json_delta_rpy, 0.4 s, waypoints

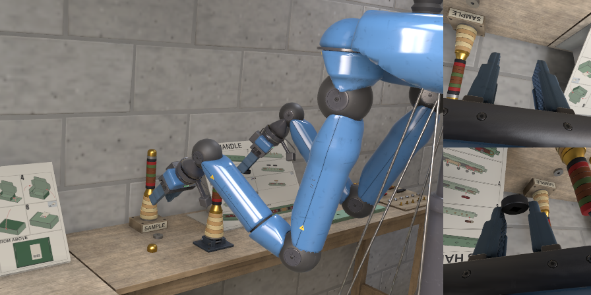R 555 -30 235, 53 26 -81, -43 90 0, 30. L 553 301 189, 72 0 -69, 0 100 1, 43. Base. Camera -514 1198 622, 68 -71 -20, -71 -70 8

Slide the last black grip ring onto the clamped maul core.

{"right": {"position": {"x": -1.2, "y": 88.8, "z": 41.5}, "rotation": {"roll": -0.2, "pitch": 0.1, "yaw": 7.4}, "grip": 0.26}, "base": {"forward": 0.0, "left": 0.1, "turn_left": 0.0}}
